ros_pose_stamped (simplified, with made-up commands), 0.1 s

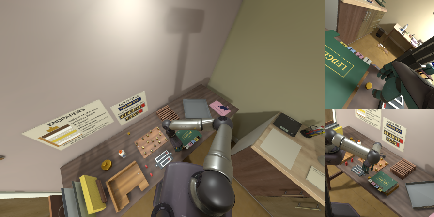R 341 127 85, 0 0 -100, -60 -80 0, 36, tips 15 21 125, 21 72 126, 4 73 126, -13 73 121, -28 75 109. Base. Camera 16 172 975, 60 14 -79, 22 -97 0
pose: {position: {x: 0.3409, y: 0.1266, z: 0.0853}, orientation: {x: 0.949, y: -0.316, z: 0.000, w: 0.001}}
gripper: {position: 0.0364}
thumb: {thumb_x: 0.0151, thumb_y: 0.0213, thumb_z: 0.1247}
index: {index_x: 0.0211, index_y: 0.0725, index_z: 0.1256}
middle: {middle_x: 0.0036, middle_y: 0.0729, middle_z: 0.1256}
ring: {ring_x: -0.0126, ring_y: 0.0732, ring_z: 0.1215}
little: {little_x: -0.0279, little_y: 0.0747, little_z: 0.1089}
base: {forward: 0.0000, left: 0.0000, turn_left: 0.000}

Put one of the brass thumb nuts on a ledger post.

pose: {position: {x: 0.3406, y: 0.1276, z: 0.0779}, orientation: {x: 0.949, y: -0.316, z: -0.001, w: 0.000}}
gripper: {position: 0.0363}
thumb: {thumb_x: 0.0152, thumb_y: 0.0216, thumb_z: 0.1249}
index: {index_x: 0.0211, index_y: 0.0720, index_z: 0.1256}
middle: {middle_x: 0.0037, middle_y: 0.0725, middle_z: 0.1255}
ring: {ring_x: -0.0126, ring_y: 0.0727, ring_z: 0.1214}
little: {little_x: -0.0279, little_y: 0.0749, little_z: 0.1089}
base: {forward: 0.0000, left: 0.0001, turn_left: 0.000}
